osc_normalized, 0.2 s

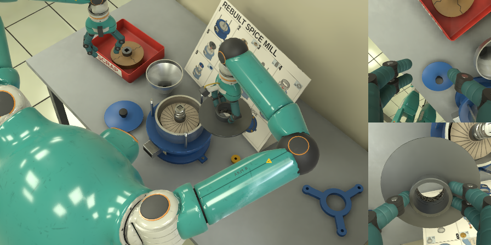R 452 -128 240, -1 -1 -100, 48 88 -1, 49, tips 0 -33 145, 12 33 146, -12 34 147. L 441 318 203, 0 1 -100, 66 -76 0, 49, tips 0 34 145, 12 -32 147, -12 -32 146. Base. Camera -293 -529 1382, 46 34 -82, 60 -80 1

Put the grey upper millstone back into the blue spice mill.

[-0.049, 0.281, 0.029, 0.000, 0.000, 0.000, 0.45, 0.000, 0.000, 0.000, 0.000, 0.000, 0.000, 0.000, 0.000, 0.000, 0.000, 0.000, 0.000, 0.000, 0.000, 0.000, 0.22, 0.000, 0.000, 0.000, 0.000, 0.000, 0.000, 0.000, 0.000, 0.000, 0.000, 0.000, 0.000]
